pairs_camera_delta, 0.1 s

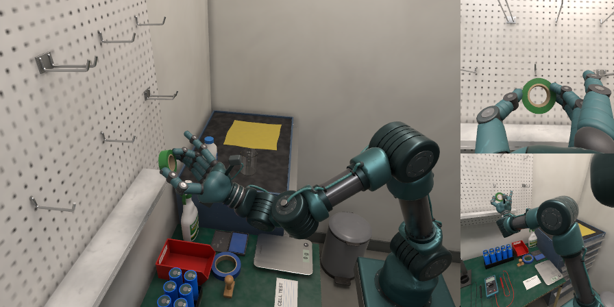R -133 25 749, -87 -47 -11, 21 -57 80, 50, tips 0 -34 144, 35 82 144, 12 30 146, -12 37 147, -35 79 144. Camera 1779, 0 -84 -55

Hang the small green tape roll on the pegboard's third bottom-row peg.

position x=-18 y=-30 z=-23 rotation rx=+4.8 ry=-3.0 rz=+6.4 grip=-15 thumb thumb_x=+0 thumb_y=+23 thumb_z=-6 index index_x=+0 index_y=+0 index_z=+0 middle middle_x=+0 middle_y=-16 middle_z=-5 ring ring_x=+0 ring_y=-25 ring_z=-6 little little_x=+0 little_y=+0 little_z=+0
